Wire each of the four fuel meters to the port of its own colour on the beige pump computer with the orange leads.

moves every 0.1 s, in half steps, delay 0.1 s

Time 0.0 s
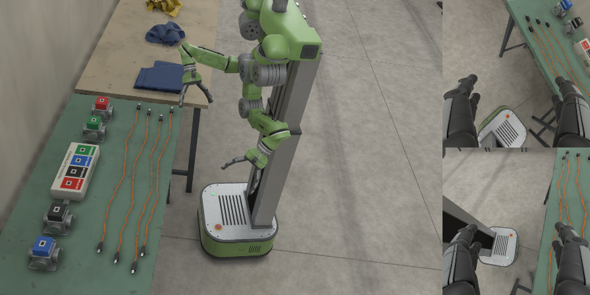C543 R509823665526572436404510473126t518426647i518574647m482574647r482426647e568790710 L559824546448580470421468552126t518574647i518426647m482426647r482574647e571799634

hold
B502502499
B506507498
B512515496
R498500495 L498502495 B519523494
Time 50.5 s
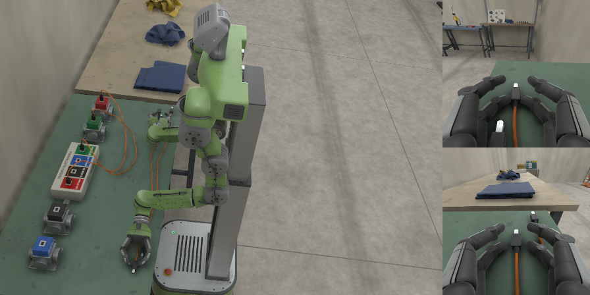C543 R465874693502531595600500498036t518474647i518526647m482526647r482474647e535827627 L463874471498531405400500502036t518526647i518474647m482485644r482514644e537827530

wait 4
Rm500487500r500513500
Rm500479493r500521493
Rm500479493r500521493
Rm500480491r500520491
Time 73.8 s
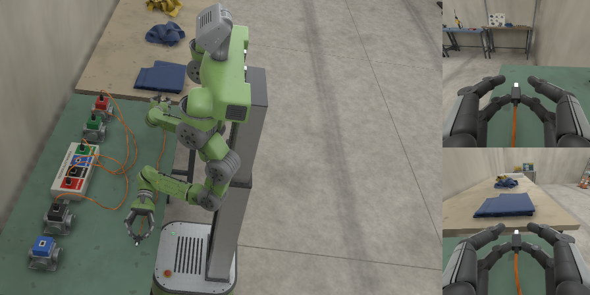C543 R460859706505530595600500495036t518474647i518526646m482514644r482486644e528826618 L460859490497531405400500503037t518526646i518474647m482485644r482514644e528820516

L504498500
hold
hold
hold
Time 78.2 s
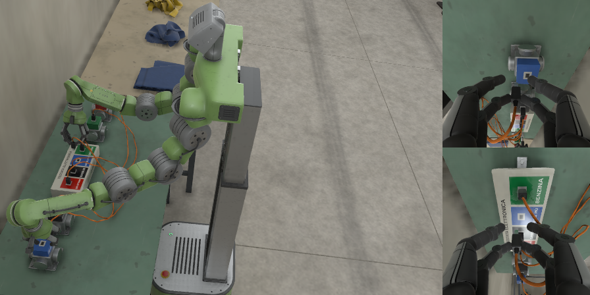C543 R380846597496595469600503497036t518474647i518526646m482514644r482486644e457805622 L384840468503595532400502504037t518526646i518474647m482485644r482514644e447784490

R522546501 L471514503
R516522503
R507506503499500502500 L499502502
R503500503
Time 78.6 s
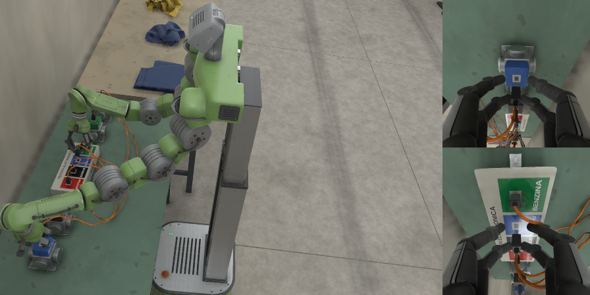C543 R383852597496595469600503496036t518474647i518526646m482514644r482486644e461809622 L379842468503594533400501504037t518526646i518474647m482485644r482514644e444782488

hold
hold
hold
R503498503 L505496504
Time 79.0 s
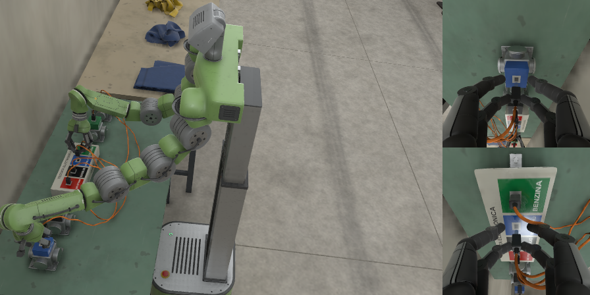C543 R382852597495595469600504496036t518474647i518526646m482514644r482486644e461809622 L379842468502595532400501504037t518526646i518474647m482485644r482514644e444783489

R505498504
L505496504
hold
hold
hold
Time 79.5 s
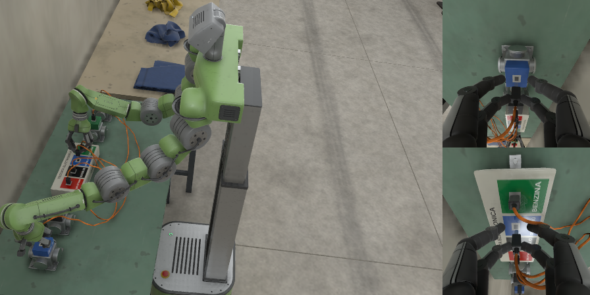C543 R383852597495595469600504496036t518474647i518526646m482514644r482486644e461809622 L380842468502595532400501504037t518526646i518474647m482485644r482514644e444783489

R499508502 L502506501
R497516501 L502512501
R500518500 L502514501
R502516501 L503514503
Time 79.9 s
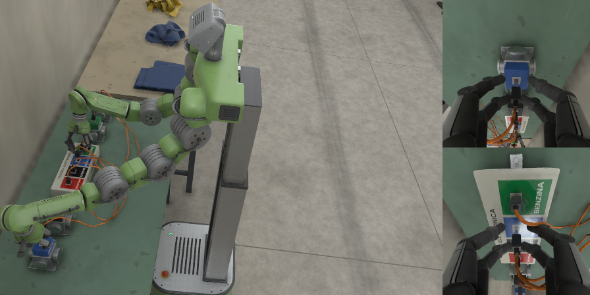C543 R382854597495595469600504496036t518474647i518526646m482514644r482486644e461809622 L379844468502595532400501504037t518526646i518474647m482485644r482514644e444783489

R504512502 L504512502
R503510503 L504510502
R502512501 L503508503
R502514501 L503510503
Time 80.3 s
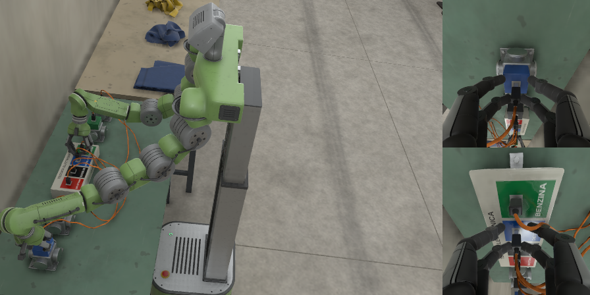C543 R382857597495595469600504496036t518474647i518526646m482514644r482486644e461810622 L379847468502595532400501504037t518526646i518474647m482485644r482514644e444784488

R502516501 L503514503
R501520503 L501516503
L500516504
R500512500
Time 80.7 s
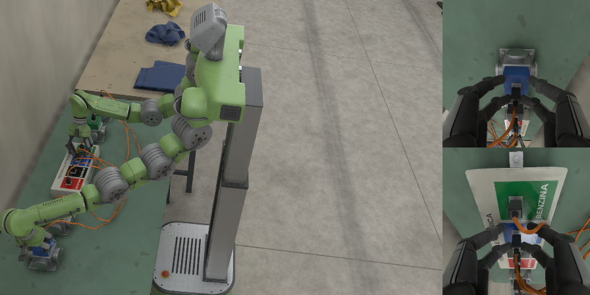C543 R382859597495595469600504496036t518474647i518526646m482514643r482486644e461811622 L379849468502594533400501504037t518526646i518474647m482485644r482513644e443784488

R502512501501500498500
hold
hold
R504506500t500503500i500498501m500507504r500495503 L507502505t500498500i500503500m500495503r500506503
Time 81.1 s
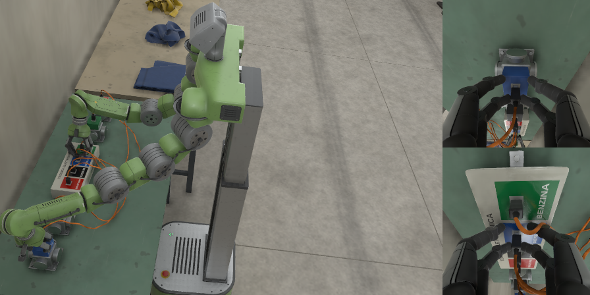C543 R382859597495595469600504496036t518474647i518526646m482514643r482486644e461810622 L379849468502594533400501504037t518526646i518474647m482485644r482513644e443784488

R504500500t500506500i500496500 L508498506t500495500i500505500
R503496499i500495500m500506503 L507492505i500505500
R502484501501500498500t500506500i500495500 L503484503t500495500i500505500
R504480502t500506500i500495500 L506480502t500496500i500505500
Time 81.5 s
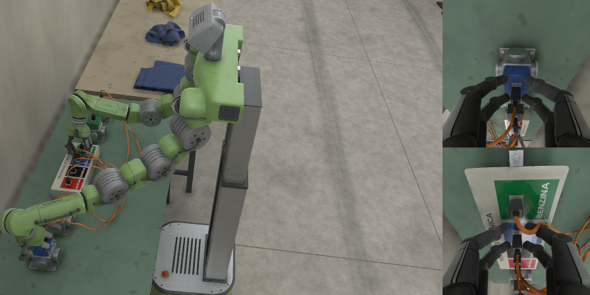C543 R382858596497595469600502496025t518481647i518522647m482520647r482481647e461810622 L379848468502595532400501504026t518521646i518479647m482481647r482519646e444785489

R503478503499500497500t500506500i500495500 L507480503t500496500i500505500m500499500
R503482503t500506500i500494500 L506482502501500503500t500496500i500505500
R501486503501500498500t500505500i500494500 L504484502t500496500i500505500
R502490501i500494500 L502490501t500496500i500505500
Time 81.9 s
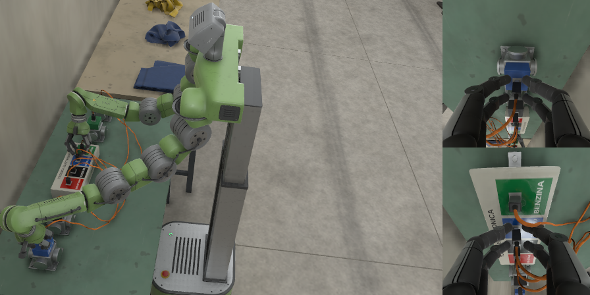C543 R382855597498595469600501496013t518488647i518517647m482520647r482481647e460809622 L380845468501594533400500504016t518516646i518484647m482480647r482519646e445785489

R500492500i500494500 L501492503t500496500i500505500
R501496503t500509496i500487495m500486496r500514495 Lt500496500
Rt500500499i500497500m500498500r500503500 Lt500492496i500513494m500515495r500486495
R503498503498500499500t500498501m500497501r500503501 Lt500499500i500501500m500502500r500498500
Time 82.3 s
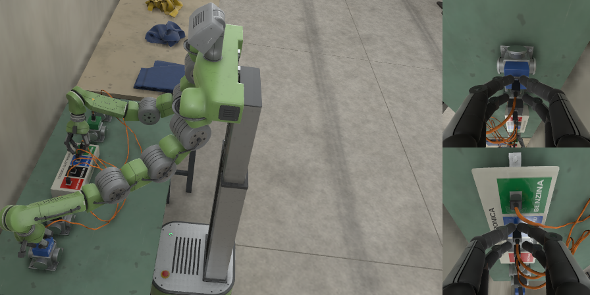C543 R382854596498595470600500496000t518494645i518507645m482514645r482487645e459808622 L379844468501594533400500504006t518511646i518490647m482480646r482519646e445785489

Rm500499502r500501502 Lt500501501m500503501r500497501
Rt500499501m500496501 Lm500500502r500500502
Rt500501499i500498499m500496499r500502499 L504498502t500500501m500503501r500497501
Rt500500499i500501500m500497500r500502500 Lm500505500r500496500
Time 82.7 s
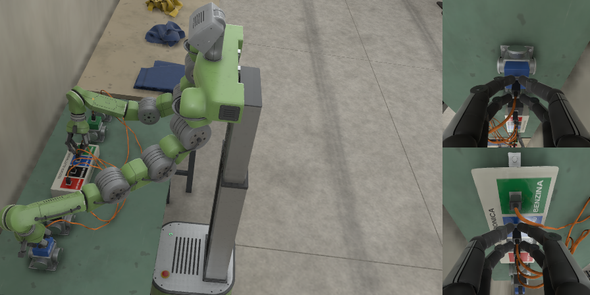C543 R382854597499595469600500496003t518490647i518509647m482512647r482489646e459808622 L380844468501594533400500504004t518510646i518490647m482487647r482513647e445785489

Ri500501500m500498500 Lt500487494i500518491m500518492r500482492
Rm500498500 Lt500499500i500499500m500502500r500498500
Rt500500501 Lt500503501i500496502r500501501
Li500496502
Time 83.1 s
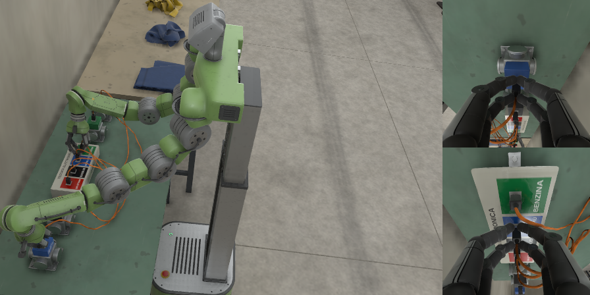C543 R382854597499595469600500496004t518490646i518510647m482511647r482490647e459808622 L380844468501594533400500504001t518508646i518492646m482490647r482510646e445785489

Rm500498500
Lr500501500
Rm500498499
Lm500501500r500499500
R504500502 Lr500499500
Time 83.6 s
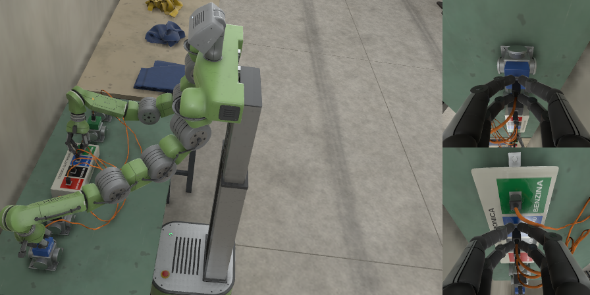C543 R382854597499595469600500496003t518490647i518510647m482510647r482490647e459808622 L380844468501594533400500504004t518510646i518490647m482489647r482510647e445785489

R504506502 L503504503
R502512501 L503510503
R502516501 L503516503
R502524501 L503524503m500502499
R500530500m500500501 L500530504r500502501
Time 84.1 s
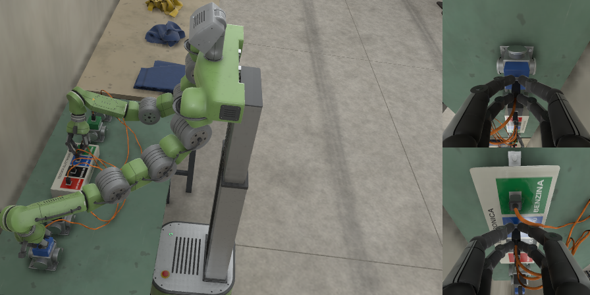C543 R382855596498595468600501496003t518490647i518510647m482508645r482489647e459808622 L380845468501594533400499504004t518510646i518490647m482489647r482508645e444785489

R498536499r500502499 L499534506r500503502
R500538500503500497500m500503504r500503499 L499536506m500504499r500504503
R501540503r500504499 L498530504r500504504
R502540505m500505506 L501530503
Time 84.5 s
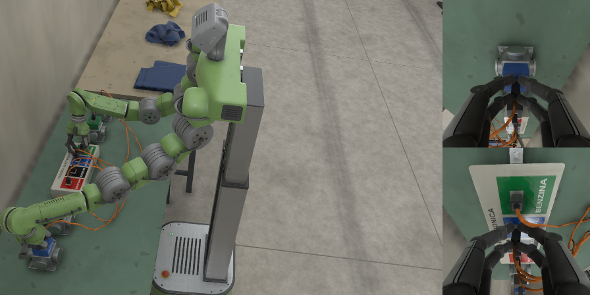C543 R382856596497594467600502496004t518490647i518510647m482506643r482488647e458808622 L379847468500594534400499504004t518510646i518490647m482488646r482508644e443784488

R501540507m500506506r500505499 L500530500m500504500
Rm500507507 L500530500497500497500r500505505
Rm500508507r500506499 Lm500505499
R499534502m500509507 Lr500506505
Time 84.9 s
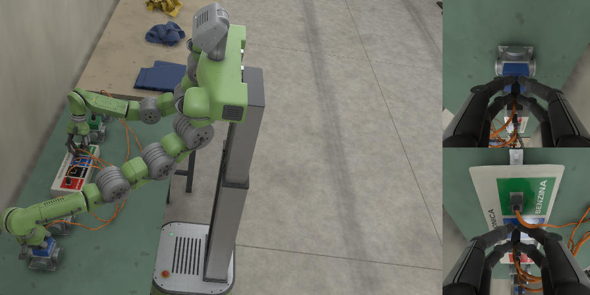C543 R382856597497594467600501496004t518490647i518510647m482507644r482488647e458809623 L379846468500594534400498504004t518510646i518490647m482488647r482508645e443784488

Rr500506499 Lr500507505
R499530502t500497500i500503500m500513508r500503499 L500528500t500503500i500496500m500502499r500511506
R502514501t500491500i500510500m500520508r500496499 L504510502t500509500i500491500m500496499r500518506
R503496503t500486500i500516500m500529507r500488499 L506492501t500514500i500486500m500488499r500527505
R504486515t500484500i500518500m500537504r500481499 L505484489t500516500i500483500m500481500r500535503
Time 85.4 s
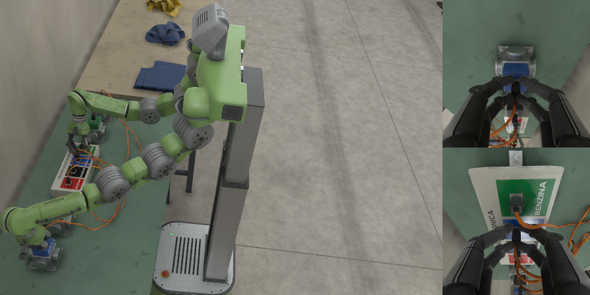C543 R382856597498595468600501496015t518484647i518515647m482511647r482488646e459809623 L380846468501594533400499504015t518516647i518485647m482487646r482512647e444785488

R506472531t500483500i500521499m500526498r500479500 L502474475t500517500i500482500m500480500r500524498
R513450545t500486500i500518500m500509496r500483501 L509460465t500514500i500484500m500483500r500509497
R518432549i500513499m500498496 L514448458i500490500m500490500r500500498
R518418540501500503500i500508499m500496498r500495500 L517436460498500504500r500497499
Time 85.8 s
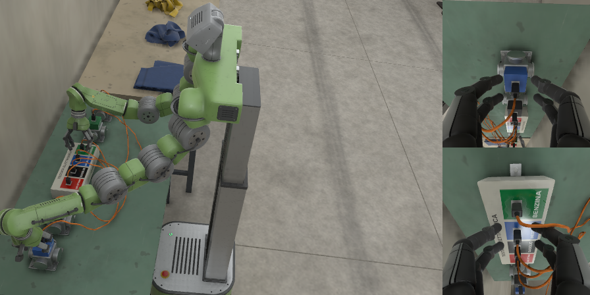C543 R382851602499595469600500496053t518466647i518535646m482542648r482467646e459807624 L379842463502594533400500504052t518534647i518467647m482467646r482541648e444781486

R519412532499500506500 L519430467499500506500
R522410525501500513500i500499500 L526430470500500515500
R528412525502500520500i500496501 L532430470501500522500
R543416527502498525500 L543432471502500527500
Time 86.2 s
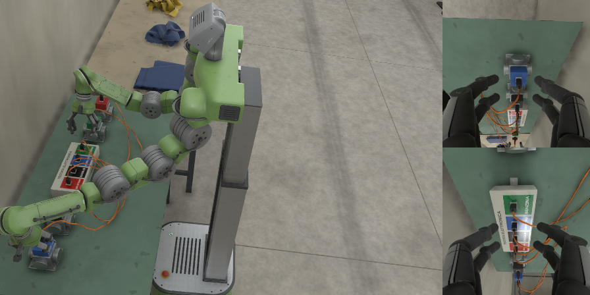C543 R386833609493595469600506496064t518463647i518543646m482538646r482462647e462803627 L383828455496594532400494504060t518538647i518462647m482462646r482538647e447775482

R555422530502498527500 L548436470503500529500
R561432531500500524500i500498500 L551446472502500525500
R560446528501500518500i500499500 L548456475502500516500
R549464523501498509500 L534470482501500509500
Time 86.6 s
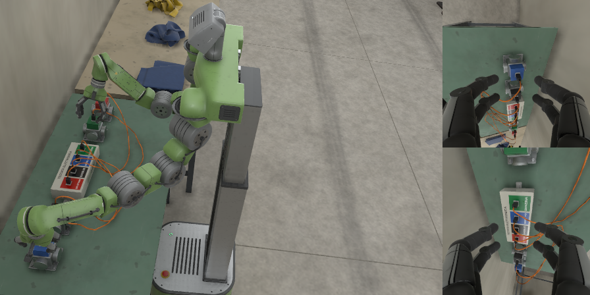C543 R395816615475592470597525496060t518462647i518539647m482538646r482462647e474803629 L391815448477592533403475503060t518538647i518462647m482462646r482538647e459778480

R535478515 L523482488
R516490509500500500500 L511492496
L504496500
Re514484497
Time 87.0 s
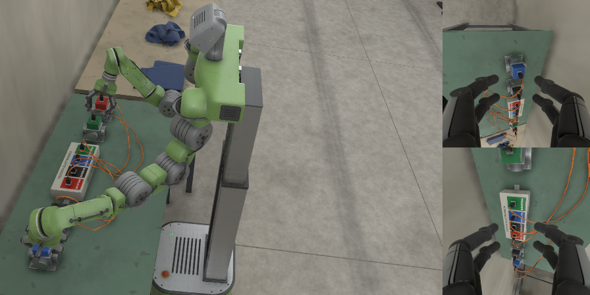C543 R403811618471591471595529496060t518462647i518538647m482538646r482462647e481801629 L396811445473590533404471503060t518538647i518462647m482462646r482538647e462777479

R504500502
hold
hold
hold
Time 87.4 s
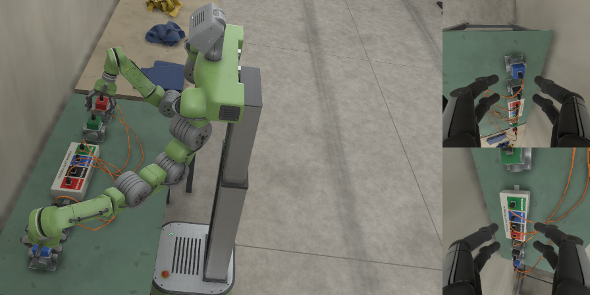C543 R403811618471591471596529496060t518462647i518538647m482538646r482462647e482801629 L396811445474590533404471503060t518538647i518462647m482462646r482538647e462777479

hold
hold
hold
hold
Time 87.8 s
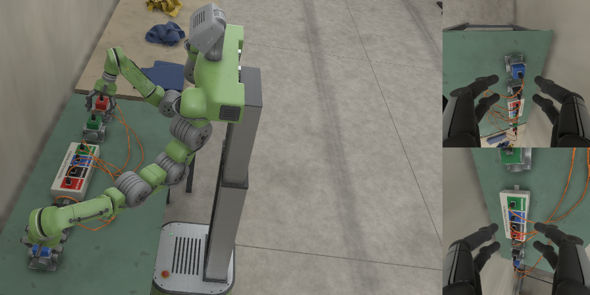C543 R403811618471591471596529496060t518462647i518538647m482538646r482462647e482801629 L396811445474590533404471503060t518538647i518462647m482462646r482538647e462777479

hold
hold
hold
hold
